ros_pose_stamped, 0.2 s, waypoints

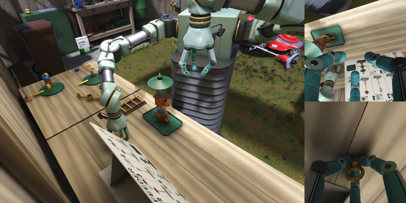R 597 -223 19, 0 0 -100, -89 46 0, 16, tips 0 -16 146, 13 8 146, -15 8 146. L 456 67 361, 1 0 -100, 9 100 0, 39, tips 0 28 146, 24 -14 147, -24 -14 146. Base. Camera 1000 211 663, -68 -41 -61, -47 88 -7
right_pose: {position: {x: 0.5965, y: -0.2231, z: 0.0185}, orientation: {x: 0.521, y: -0.854, z: 0.002, w: 0.001}}
right_gripper: {position: 0.0159}
right_thumb: {thumb_x: 0.0000, thumb_y: -0.0156, thumb_z: 0.1462}
right_index: {index_x: 0.0132, index_y: 0.0075, index_z: 0.1463}
right_middle: {middle_x: -0.0149, middle_y: 0.0083, middle_z: 0.1463}
left_pose: {position: {x: 0.4559, y: 0.0667, z: 0.3606}, orientation: {x: 0.047, y: 0.999, z: -0.002, w: 0.003}}
left_gripper: {position: 0.0393}
left_thumb: {thumb_x: 0.0000, thumb_y: 0.0275, thumb_z: 0.1461}
left_index: {index_x: 0.0238, index_y: -0.0138, index_z: 0.1467}
left_middle: {middle_x: -0.0241, middle_y: -0.0142, middle_z: 0.1465}
base: {forward: 0.0000, left: 0.0000, turn_left: 0.000}

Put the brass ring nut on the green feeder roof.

right_pose: {position: {x: 0.5954, y: -0.2228, z: 0.0548}, orientation: {x: 0.539, y: -0.842, z: 0.002, w: 0.001}}
right_gripper: {position: 0.0013}
right_thumb: {thumb_x: 0.0000, thumb_y: -0.0050, thumb_z: 0.1412}
right_index: {index_x: -0.0005, index_y: 0.0001, index_z: 0.1387}
right_middle: {middle_x: -0.0007, middle_y: -0.0004, middle_z: 0.1383}
left_pose: {position: {x: 0.4560, y: 0.0668, z: 0.3605}, orientation: {x: 0.047, y: 0.999, z: -0.002, w: 0.003}}
left_gripper: {position: 0.0398}
left_thumb: {thumb_x: 0.0000, thumb_y: 0.0270, thumb_z: 0.1460}
left_index: {index_x: 0.0237, index_y: -0.0136, index_z: 0.1467}
left_middle: {middle_x: -0.0246, middle_y: -0.0150, middle_z: 0.1465}
base: {forward: -0.0001, left: -0.0001, turn_left: 0.000}
